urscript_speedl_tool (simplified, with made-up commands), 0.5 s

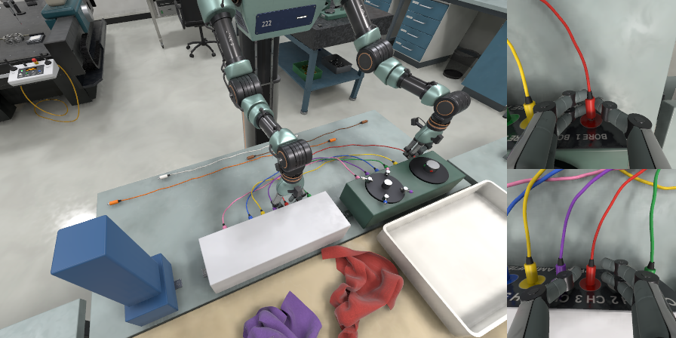R 94 662 407, 1 100 0, 89 -1 46, 28, tips 0 -23 145, 12 22 147, -12 22 147. L 608 667 619, -1 100 1, 95 0 30, 6, tips 0 11 144, 12 -12 146, -12 -12 146. Base. Camera 1571, -2 76 65, 100 3 0

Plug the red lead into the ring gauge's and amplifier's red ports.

right: speedl(in_tool([0.001, 0.000, 0.000, 0.00, 0.00, 0.00]), a=5)
right: rq_move(199)
right: set_thumb([0.000, 0.000, 0.000])
right: set_index([0.000, 0.000, 0.000])
right: set_middle([0.000, 0.000, 0.000])
left: speedl(in_tool([-0.031, 0.002, -0.004, 0.00, 0.00, 0.00]), a=5)
left: rq_move(255)
left: set_thumb([0.000, 0.000, 0.000])
left: set_index([0.000, 0.000, 0.000])
left: set_middle([0.000, 0.000, 0.000])
set_base([-0.001, 0.000, 0.000])
